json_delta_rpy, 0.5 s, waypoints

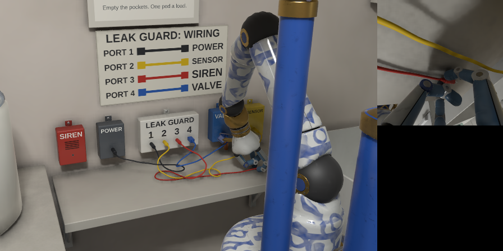R 474 -63 0, 3 -38 -92, 8 -92 38, 26, tips 0 29 102, 15 9 133, -15 8 133. Camera -657 500 613, 90 -27 -35, -29 -96 1

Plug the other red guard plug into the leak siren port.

{"arm": {"position": {"x": 0.0, "y": 0.5, "z": -0.4}, "rotation": {"roll": 0.1, "pitch": -0.1, "yaw": 0.0}, "grip": 0.05, "thumb": {"thumb_x": 0.0, "thumb_y": 0.0, "thumb_z": 0.2}, "index": {"index_x": -12.4, "index_y": -7.4, "index_z": -4.1}, "middle": {"middle_x": 13.8, "middle_y": -7.5, "middle_z": -6.6}}}
